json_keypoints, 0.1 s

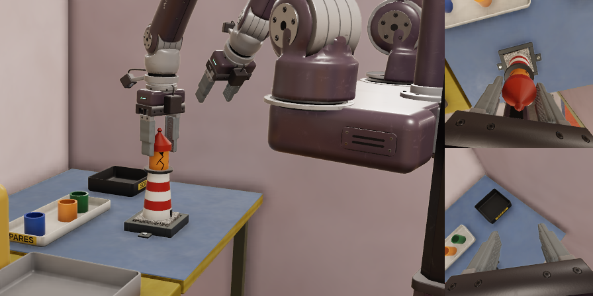R 488 -208 268, 59 -26 -76, -40 -92 0, 65. L 483 0 175, 1 0 -100, -15 -99 0, 55. Base. Camera -335 1033 467, 53 -82 -21, -84 -55 5
{"right": {"points": [416.6, -176.5, 359.5, 504.9, -168.8, 268.1, 470.7, -246.7, 268.1]}, "left": {"points": [481.9, -0.4, 294.8, 477.2, -37.3, 174.8, 488.0, 36.5, 174.8]}, "base": [0.0, 0.0, 0.000]}

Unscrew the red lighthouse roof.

{"right": {"points": [416.5, -176.3, 359.6, 504.8, -168.7, 268.3, 470.6, -246.5, 268.2]}, "left": {"points": [481.7, -1.0, 295.0, 485.4, -17.7, 175.0, 479.0, 16.3, 175.1]}}
